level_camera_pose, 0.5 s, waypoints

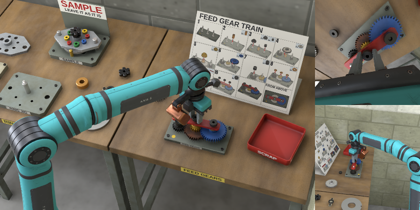R 18 1465 1154, 0 100 0, 68 0 -73, 27. Camera 1565, -6 77 64, 100 8 0
R504866539500600500568500427027

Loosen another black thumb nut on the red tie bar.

R504866539500600500596500529022
